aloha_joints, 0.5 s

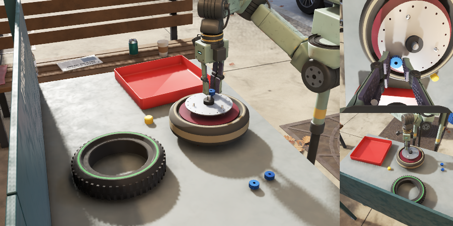R joints 74 114 -65 116 -57 100 127, 594 -49 1011, 0 0 -100, 97 23 0, 24. Torso joints 599. Camera 1036 962 1547, -25 -83 -49, -95 31 -4
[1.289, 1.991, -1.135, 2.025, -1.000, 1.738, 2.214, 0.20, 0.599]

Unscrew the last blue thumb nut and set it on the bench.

[1.228, 1.877, -1.077, 2.026, -1.063, 1.845, 1.091, 0.13, 0.599]
